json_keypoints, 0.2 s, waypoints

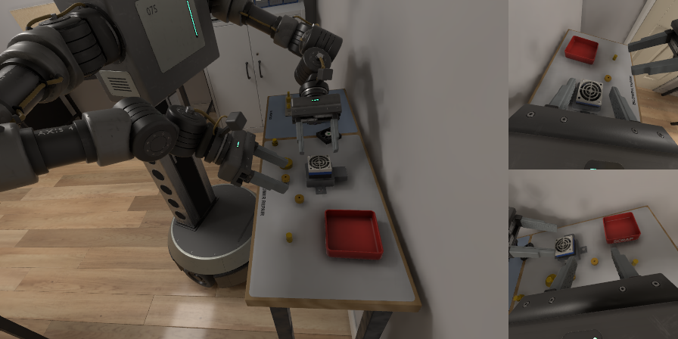R 523 -261 95, 76 29 -58, 35 -94 0, 64. L 566 -143 81, 30 -80 -53, -94 -35 0, 63. Base. Camera 693 -612 461, -41 63 -66, 89 43 -15
{"right": {"points": [431.2, -295.7, 164.0, 508.2, -222.2, 94.6, 537.6, -300.5, 94.6]}, "left": {"points": [529.8, -48.0, 143.8, 526.8, -158.1, 80.7, 604.5, -128.8, 80.5]}, "base": [0.0, 0.0, 0.000]}

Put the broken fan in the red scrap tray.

{"right": {"points": [431.5, -296.1, 163.7, 508.4, -222.5, 94.3, 537.8, -300.9, 94.3]}, "left": {"points": [535.2, -57.3, 128.7, 532.3, -167.3, 65.3, 610.0, -137.9, 65.1]}, "base": [0.2, 0.0, 0.000]}
